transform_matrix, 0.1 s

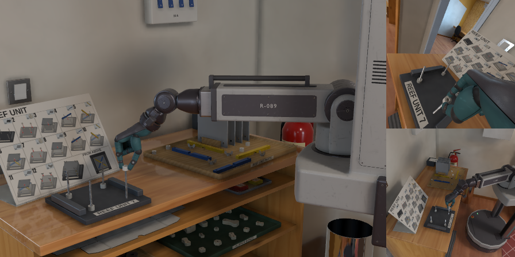R 633 202 124, 1 15 -99, 98 17 4, 0, tips 17 35 122, 17 61 122, 7 33 70, -8 29 64, -17 31 56. Base. Camera -214 1448 627, 43 -86 -25, -90 -45 -1
matrix: -0.173 0.985 0.010 0.633 0.974 0.169 0.150 0.202 0.146 0.036 -0.989 0.124; gripper: 0.000; thumb: 0.017 0.035 0.122; index: 0.017 0.061 0.122; middle: 0.007 0.033 0.070; ring: -0.008 0.029 0.064; little: -0.017 0.031 0.056
base: 0.000 0.000 0.000

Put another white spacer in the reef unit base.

matrix: -0.173 0.985 0.010 0.633 0.974 0.169 0.150 0.202 0.146 0.036 -0.989 0.118; thumb: 0.017 0.047 0.117; index: 0.018 0.050 0.119; middle: 0.007 0.032 0.070; ring: -0.008 0.029 0.063; little: -0.017 0.031 0.058
